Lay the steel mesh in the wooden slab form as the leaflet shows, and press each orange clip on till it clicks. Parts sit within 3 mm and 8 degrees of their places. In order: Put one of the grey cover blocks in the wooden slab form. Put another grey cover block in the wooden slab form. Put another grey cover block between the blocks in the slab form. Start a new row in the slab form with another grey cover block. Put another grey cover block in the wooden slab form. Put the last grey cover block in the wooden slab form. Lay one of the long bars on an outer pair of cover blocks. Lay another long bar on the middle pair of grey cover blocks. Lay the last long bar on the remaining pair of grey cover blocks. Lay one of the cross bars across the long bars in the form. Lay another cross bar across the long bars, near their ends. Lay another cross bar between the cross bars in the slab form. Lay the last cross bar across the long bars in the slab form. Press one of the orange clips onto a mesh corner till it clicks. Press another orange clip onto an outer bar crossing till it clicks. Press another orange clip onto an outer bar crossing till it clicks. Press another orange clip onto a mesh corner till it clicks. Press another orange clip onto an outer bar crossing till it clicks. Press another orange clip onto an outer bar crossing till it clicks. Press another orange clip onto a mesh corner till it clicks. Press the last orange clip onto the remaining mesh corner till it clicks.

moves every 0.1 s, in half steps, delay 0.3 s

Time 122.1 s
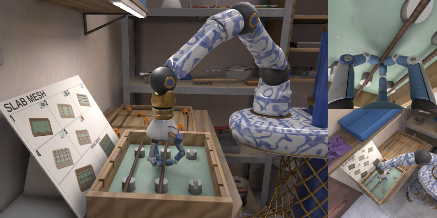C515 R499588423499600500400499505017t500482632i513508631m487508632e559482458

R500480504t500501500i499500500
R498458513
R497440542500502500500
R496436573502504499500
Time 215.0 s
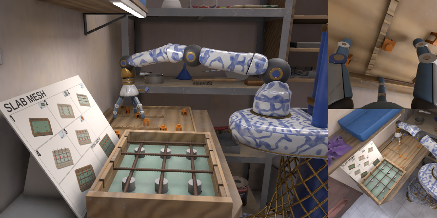C515 R461588559506600495483496402142t500418647i571541647m429538647e533514534

R500484496
R500486496m500509498
R500486496m500509498
R500486496
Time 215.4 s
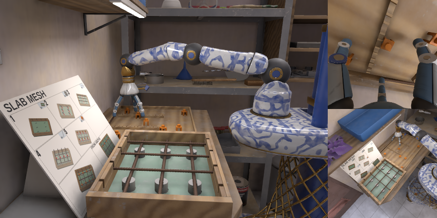C515 R461586559505600495483496402142t500418647i571541647m428539647e533513534

R501486494m500510498
R501486494
R500484493m501510498
R499486494
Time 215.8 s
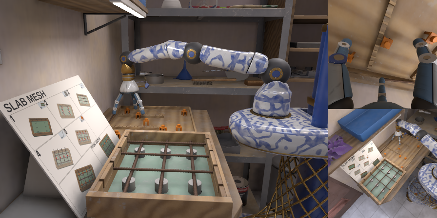C515 R461583559505600495482496402142t500418647i571541647m428540647e533512534

R500490493
R500494493m501510497
R500494493m501511497
hold
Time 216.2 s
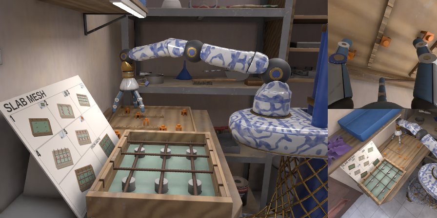C515 R461580558505600495482496402142t500418647i571541647m429540647e534510534

hold
hold
R504500495m500512497
R509500495
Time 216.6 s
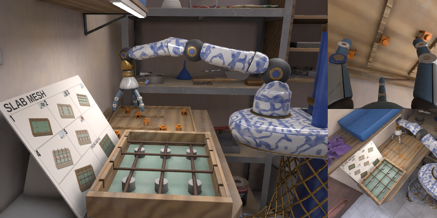C515 R461579558505600495482496402142t500418647i571541647m429540647e534510534

R513500494
R516500492
R521498492m500512497
R525498492
R529500489
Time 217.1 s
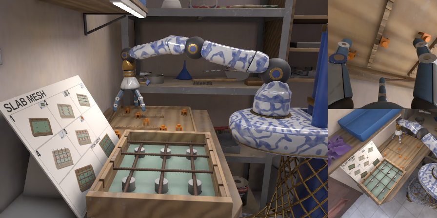C515 R463580558505600495482496402142t500418647i571541647m429540646e535504533

R529500489
R529500487499494498500
R529500487
R528500488
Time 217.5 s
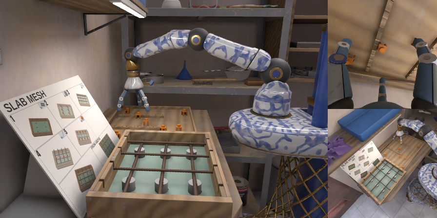C515 R469580558505600495482496402142t500418647i571541647m429541646e539495533

R525498487m499513497
R522500486
R520502487m498513497
R516506488m497513496e505486490
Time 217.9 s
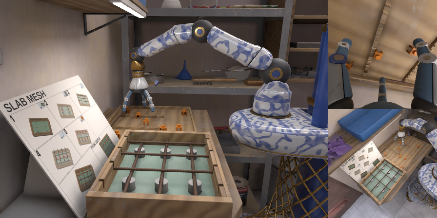C515 R474580557505600495482496402142t500418647i571541647m430540647e542488532

R513508490
R506512491m496513495
R503516493m495514494
R500516493
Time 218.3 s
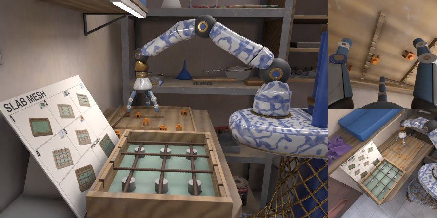C515 R478580556505600495482496402142t500418647i571541647m431540648e543485530

R499514494m494514493
R498510492
R498506492m494514494
R500502496m494514494
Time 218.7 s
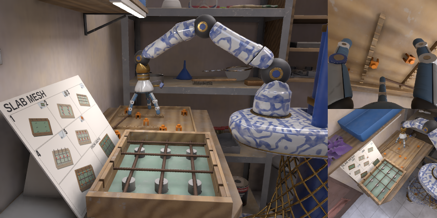C515 R479583556506600495482496402142t500418647i571541647m431540648e543485531

R500502500
R500500504
R501498506
R502496508m496510495
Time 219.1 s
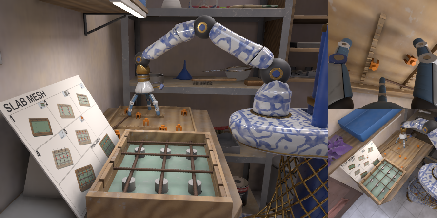C515 R479584556506600495482496402142t500418647i571541647m429542647e543486531

R502492508m497508496
R502486508m498506497
R502480508m500504499
R503486505m500498501
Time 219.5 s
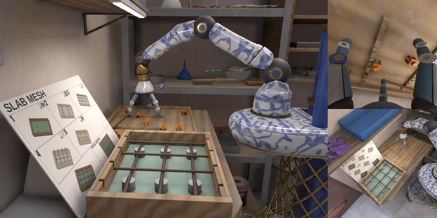C515 R480584559506600495483496401142t500418647i571541647m426549643e543486532

R502494503m503490504
Rm503489504
hold
R500498500m502496502
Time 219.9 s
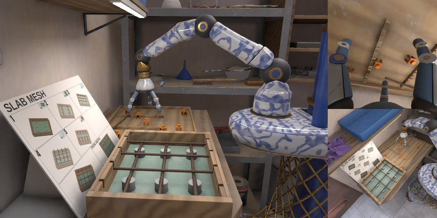C515 R480581560506600494484495401142t500418647i571541647m426551643e544485533

R500494500m501498501
R500490500
hold
hold
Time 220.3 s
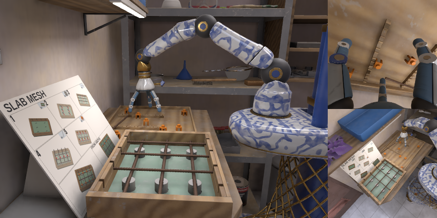C515 R480581560506600494484495401142t500418647i571541647m429542646e544485533

hold
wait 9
R490492487501502502500t500505500i495497500m505497500
R482486474501508502500t500511500i490494500m510494500
R471488457504524502500t500511500i490494500m510494500
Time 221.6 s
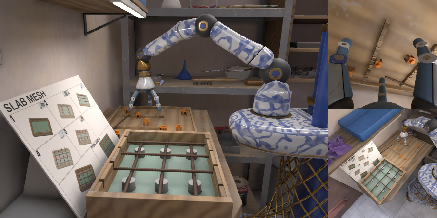C515 R480580560506600494484495401142t500418647i571541647m429541646e544484533

R465492446508542505500t500509500i490495500m510494500
R462496446510554508500t500506500i490495500m510494500
R463498448509558511500t500505500i490494500m510494500
R467500450507558512500t500505500i490494500m510494500
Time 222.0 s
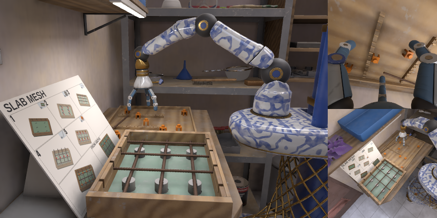C515 R475578552503600497468498405123t500430647i560535647m440535647e543483527

R467500450505558511500t500506499i490494500m510494500
R467498450503558512500t500508499i490494500m510494500
R467500450504558514500t500508500i490494500m510494500
R467500450502558515500t500509500i490494496m510494496
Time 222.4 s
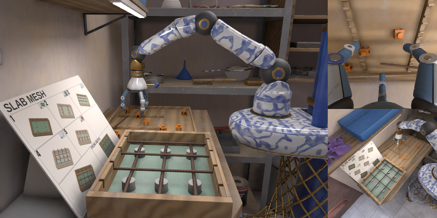C515 R468577543495600502437498423103t500436647i550529647m450528647e542482517

R467500450502558515500t500509500i490494491m511494491
R466500453500558516500t500509500i490494488m511494488e495510442
R465502451499558517500t500509499i490494489m510495489e495512442
R467502450497556518500t500511493i490494493m509495493e494514445
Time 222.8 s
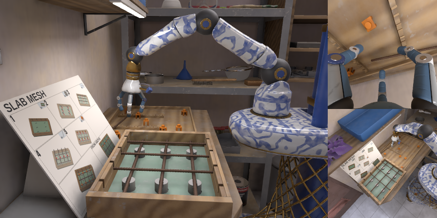C515 R461577533487599507411491455077t500446647i537521645m463521645e541482507

R467504450495556519500t500512489i490495497m509495497
R464508445495554519500t500512487i491495499m509495499
R461512444496548517500t500511492i495498500m504497500
R466518453497530511500t500509496i496497500m504497500
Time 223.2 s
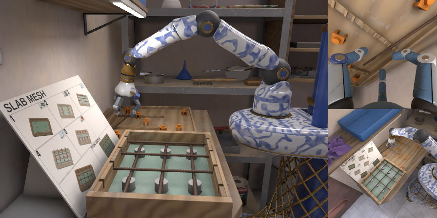C515 R454577523478597513402479495049t500459643i525514633m475514633e540485495

R477522467499514506500t500507499i497498500m503498500
R488516484t500506500
Rt500505500
R500500500t500507500
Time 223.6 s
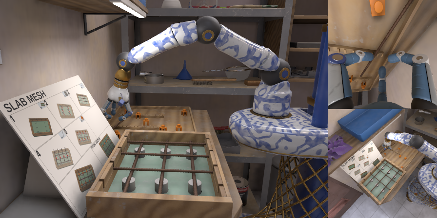C515 R446580512473595517407470522030t500472633i518510633m482510633e537492488

Rt500504498i495497497m505497497
R502502499t500502500i499500500m501500500
R502510499t500502498i497498498m504498498
R502520499t500501501i502501502m498502502
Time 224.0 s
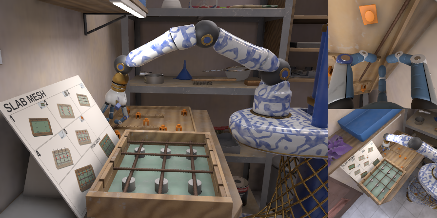C515 R445582511473595517408469523022t500480633i516509632m484509632e537493487

R500528500i502501501m498501501
R500530500
R502528499
R502524499
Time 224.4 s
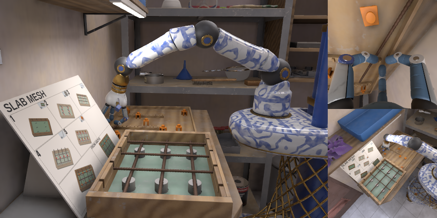C515 R445585511473595517408469523019t500482632i515508632m485509632e536495487

R500516500
hold
hold
hold
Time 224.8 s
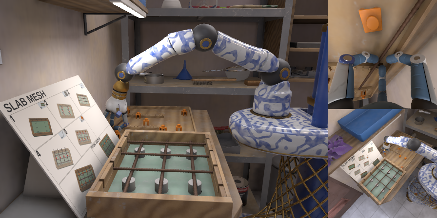C515 R445590510473595517408469523020t500482633i516509632m484509632e535497487

Rt500505500i496498500m504498500
R500500500
Rt500505500i496498500m504498500
Rt500505500i496498500m504498500
Rt500499500i496498500m504498500
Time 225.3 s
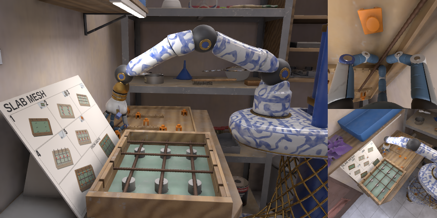C515 R445591511473595517408469523017t500484633i515508633m486508633e535497487

Ri496497500m504497500
Ri496497500m504497500
Ri496497500m504497500
Ri495497500m505497500
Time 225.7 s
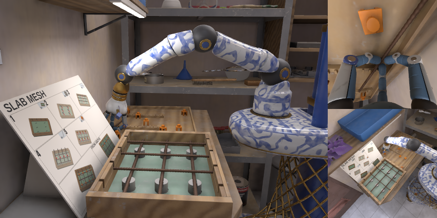C515 R445591510473595517408469523009t500486633i510506633m490506633e535497487

R501502502t500504497i495497496m505497496
hold
Rt500506497i495497495m505497495
Rt500505498
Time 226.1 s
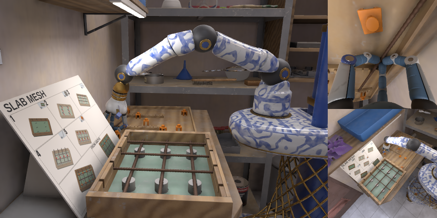C515 R445590511473595517408469523004t500485633i507504634m493504634e535497487

R500500500i495496496
Rt500505498i494495496m506496496
Ri493495495m507495495
hold
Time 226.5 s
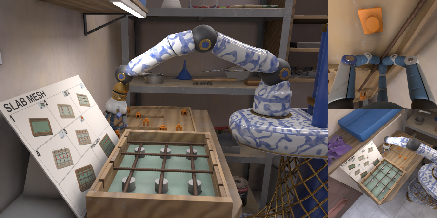C515 R445591511473595517408469523004t500486632i507505633m493505633e535497487

Rt500507497i492494494m508494494
Rt500507496i491494493m509494493
hold
Rt500508495i490493491m510493491
hold
Rt500509495i489492490m511493490
R499500503t500510494i488492489m512492489
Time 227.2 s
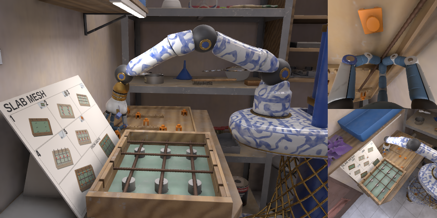C515 R445591511473595517408469523004t500487632i507505633m493505633e535497487

R502498511
R505496520i487491488m513491488
R507496524t500511493i486491487m514491487
R506494522
Rt500512492i486490486m514490486
Rm515490486
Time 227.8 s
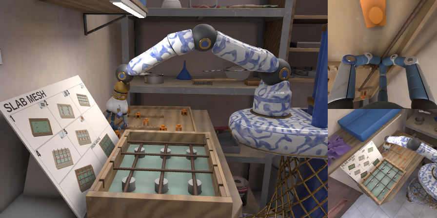C515 R446590514473595517408469523003t500487632i506505633m494505633e535496489

Rt500513491i485489485m515489485
Rm516489484
R500496500t500514491i484489484
R501482502t500514490i483488483m517488483
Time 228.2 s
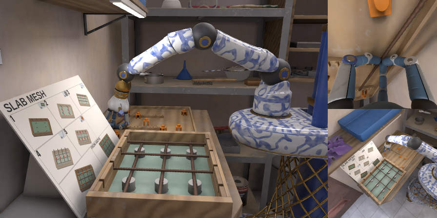C515 R447590515473595517408469523003t500487632i505505633m494505633e536495489

R501458502t500515490m517488482
R500424500t500515489i482488481m518488481
R502398499
R504394500t500516488i481487480m519487479
R509410499
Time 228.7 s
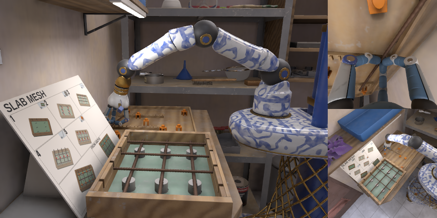C515 R447582515473595517408469523003t500487632i505505633m494505633e537491490

R525436499t500517487i480486478m520486478
R546460498
R562486497i479486477m521486477e542450481
R563506496t500518486i479485476m521485476e541458482
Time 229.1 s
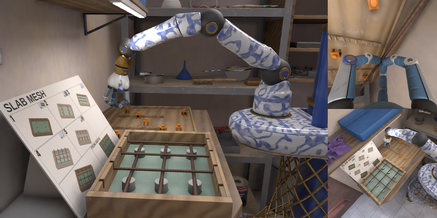C515 R449563515472595517408469523003t500487632i505505633m495505633e543481490

R547526497e523478488
R526536500t500519485i478485474m522485474e506496494
R509526499e498504497
R503510501i477484473m523484472e499502498
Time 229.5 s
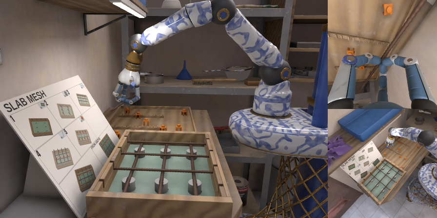C515 R461564515472595517408469523002t500487632i505505632m495505633e551473487

Rt500520484
hold
hold
B500506500
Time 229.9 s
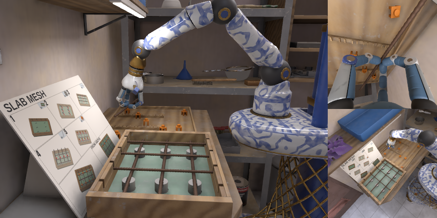C515 R462567515473595517408469523002t500487632i505506633m495505633e551473487

B500516500
B500528500
B500537501
B500543501
B500546501
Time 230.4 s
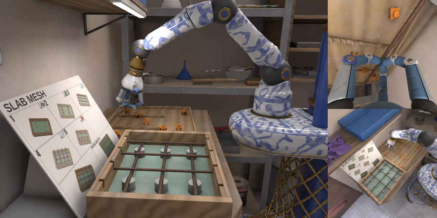C515 R462567511473595517408469523002t500487632i505506633m495506633e550473480

B500546500
B500540500
B500533500
B500522501
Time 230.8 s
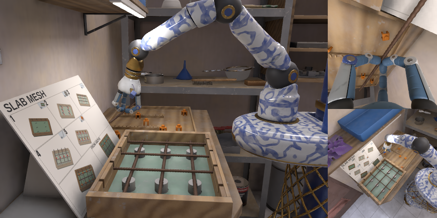C515 R461567492473595517408469523002t500487632i505506633m495506633e549473462

hold
hold
hold
hold
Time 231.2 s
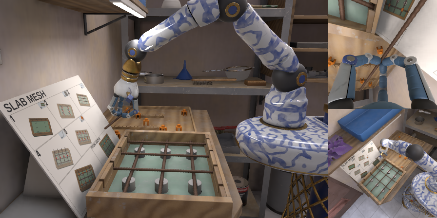C515 R460567480473595517408469523002t500487632i505506633m495506633e549473452

hold
R500498500
hold
hold
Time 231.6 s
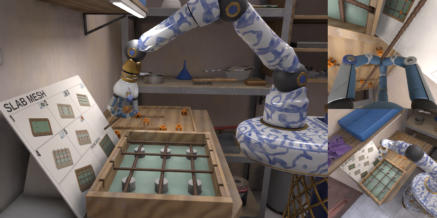C515 R460567480473595517408469523002t500487632i505506633m495506633e549473452

hold
R508498483500498500500
R516498462502494499500
R529498433503482493500
R538498413505466490500
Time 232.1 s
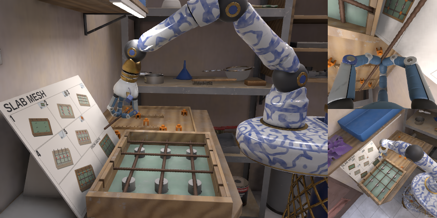C515 R460567480473595517408469523002t500487632i505506633m495506633e549473452

R543498401508452486500
R543498401508444483500
R541498402507442481500
R543498401507440481500
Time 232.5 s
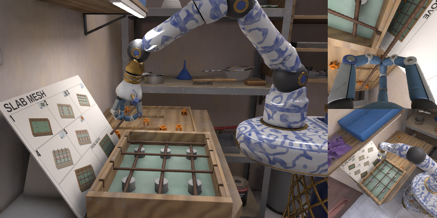C515 R467567465474595515404473506002t500487632i505506633m495506633e555469446

R542498404506440482500
R541500402504438483500
R541498402502438485500
R543498401502438487500
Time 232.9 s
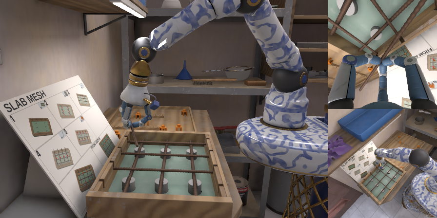C515 R475567445481597512408486464002t500487632i505506633m495506633e559467443

R542498404502440487500
R542498404501440486500e505508478
R541498402499438487500
R543500401498438489500
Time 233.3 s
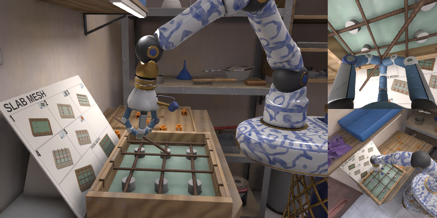C515 R484567424487599507432496427002t500488632i505506633m495506633e561467440

R543504401496440490500
R543510401496444490500
R538524409496460493500
R533540424498478497500
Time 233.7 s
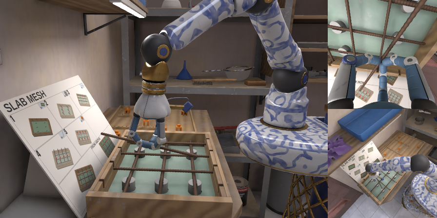C515 R493567403493600503470501405002t500488632i505506633m495506633e561470435

R523546449497492499500
R512542474
R505526492
hold
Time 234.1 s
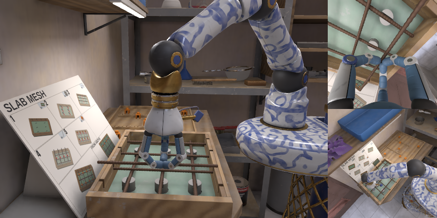C515 R501573385497600501495501400002t500488632i505506633m495506633e560476429

R500500500500500500500
hold
hold
R499508503
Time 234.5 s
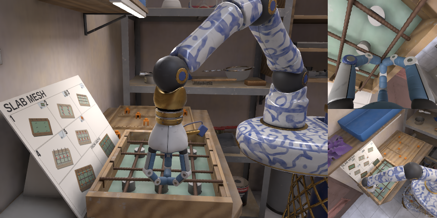C515 R502578384497600500495500400002t500488632i505506633m495506633e559477428

R498518504499502503500
R499524503
R500522500
R500520500
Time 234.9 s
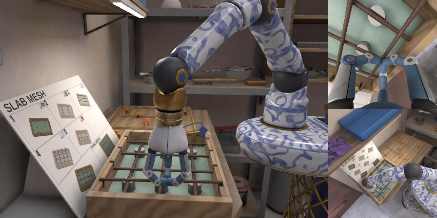C515 R501580384497600500495500400002t500488632i505506633m495506633e559478428

R500516500
R501508502
hold
hold
